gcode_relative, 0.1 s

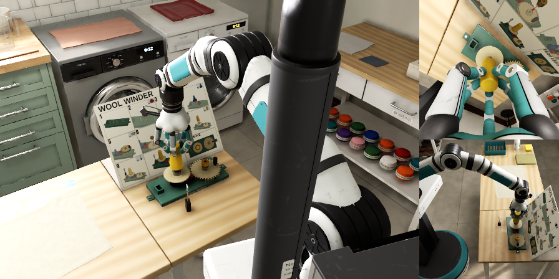R 707 159 169, -1 0 -100, 2 -100 0, 29, tips 0 -22 146, 21 -7 147, 13 18 146, -14 19 146, -22 -7 147. Base. Camera -313 341 960, 77 -23 -59, -28 -96 0

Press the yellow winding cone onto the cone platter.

G91 G1 X-0.4 Y-0.2 Z-0.4 A0.0 B0.0 C0.0 S14.3
